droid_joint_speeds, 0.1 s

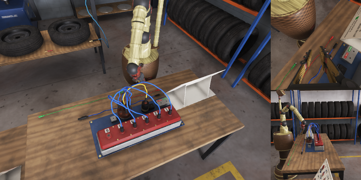R joints 37 1 49 89 10 69 13, 360 -195 157, -27 41 -87, 83 56 0, 30. Torso joints 222. Base. Camera 1117 -653 1059, -58 31 -75, 46 89 1

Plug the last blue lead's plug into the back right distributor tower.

[-0.42, -0.24, 0.05, 0.18, -0.40, -0.31, -0.53, 0.78, 0.000, 0.000, 0.000, 0.00]
